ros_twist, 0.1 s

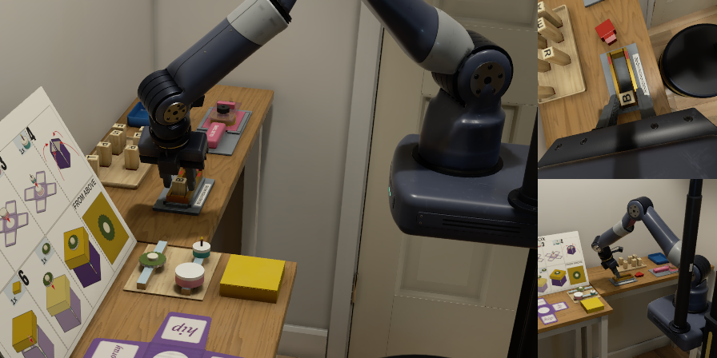R 551 115 51, -1 -46 -89, -100 1 0, 33. Base. Camera 230 1507 763, 10 -89 -44, -99 -14 5

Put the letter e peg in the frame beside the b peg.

twist: {linear: {x: 0.023, y: 0.010, z: 0.134}, angular: {x: 0.00, y: 0.00, z: 0.00}}
gripper: {position: 0.033}
cmd_vel: {linear: {x: 0.000, y: 0.000}, angular: {z: 0.00}}
